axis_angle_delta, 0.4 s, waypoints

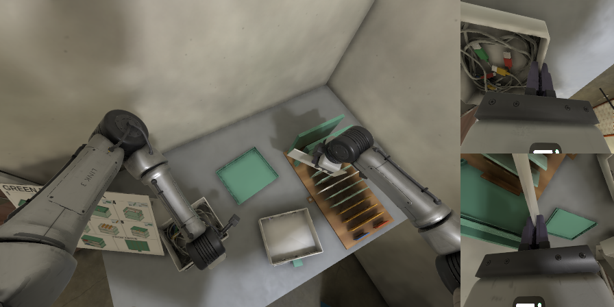R 554 -185 170, 11 10 -99, -99 13 -10, 3. L 201 72 98, 0 0 -100, -61 -79 0, 3. Base. Head 17 66. Camera 217 18 815, 39 12 -91, 30 -95 0

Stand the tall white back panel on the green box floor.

right position: -1.7 6.4 0.0; rotation: 0.05 0.15 -0.99 24.8; gripper: 0.0
left position: 0.0 0.0 0.1; rotation: 0.96 -0.28 0.05 0.3; gripper: 0.0
base: 0.0 0.0 0.0
